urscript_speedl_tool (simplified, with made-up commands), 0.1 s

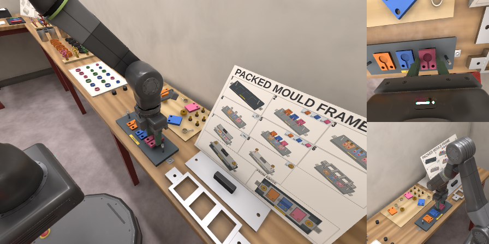R -93 440 375, 0 100 0, 68 0 -74, 40. Camera 482, 1 69 72, 100 -2 0

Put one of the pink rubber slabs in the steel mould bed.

speedl(in_tool([-0.001, -0.001, 0.013, 0.00, 0.00, 0.00]), a=5)
rq_move(183)
